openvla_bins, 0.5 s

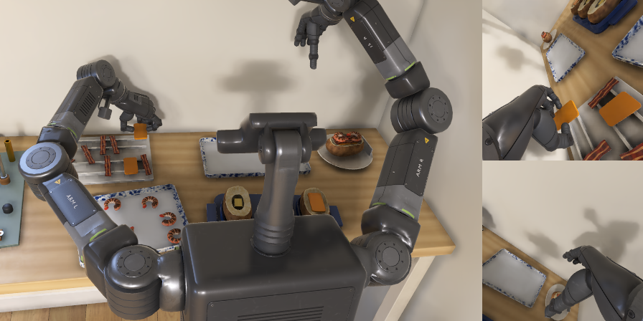R 159 -265 1145, -11 77 63, -19 -64 74, 96, tips 15 -12 123, 21 106 124, 4 106 125, -13 107 122, -28 104 102. L -283 -83 1318, -16 60 78, -97 4 -23, 19, tips 17 -23 107, 17 -69 108, 6 -45 65, -10 -42 58, -22 -41 52. Base. Camera 1732, 11 -77 -63

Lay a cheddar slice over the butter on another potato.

128 128 128 128 128 128 255 128 128 128 128 128 128 128 128 128 128 128 128 128 128 128 207 155 91 128 133 131 11 128 128 128 128 128 128 128 128 128 128 128 128 128 128 128 128 128 128
